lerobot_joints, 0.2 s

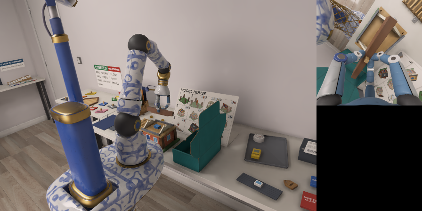R joints -12 23 7 103 4 67 8, 424 142 1029, -25 3 -97, 96 16 -24, 10, tips 0 -19 146, 7 8 142, -6 8 142. Torso joints 581. Base. Camera -447 -671 1548, 67 64 -38, 65 -75 -10
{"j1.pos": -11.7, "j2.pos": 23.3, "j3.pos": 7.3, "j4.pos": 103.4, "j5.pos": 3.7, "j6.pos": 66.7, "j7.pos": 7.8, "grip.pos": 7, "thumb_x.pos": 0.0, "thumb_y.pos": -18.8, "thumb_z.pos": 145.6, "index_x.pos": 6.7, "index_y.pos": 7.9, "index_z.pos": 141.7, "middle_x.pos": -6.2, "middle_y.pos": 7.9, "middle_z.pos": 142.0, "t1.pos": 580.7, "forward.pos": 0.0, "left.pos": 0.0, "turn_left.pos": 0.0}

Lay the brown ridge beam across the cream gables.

{"j1.pos": -15.7, "j2.pos": 28.6, "j3.pos": 6.7, "j4.pos": 102.4, "j5.pos": 3.8, "j6.pos": 63.2, "j7.pos": 17.4, "grip.pos": 0, "thumb_x.pos": 0.0, "thumb_y.pos": -3.2, "thumb_z.pos": 137.8, "index_x.pos": -1.6, "index_y.pos": -1.1, "index_z.pos": 135.2, "middle_x.pos": 2.0, "middle_y.pos": -1.1, "middle_z.pos": 135.5, "t1.pos": 580.8, "forward.pos": -0.1, "left.pos": -0.2, "turn_left.pos": 0.0}
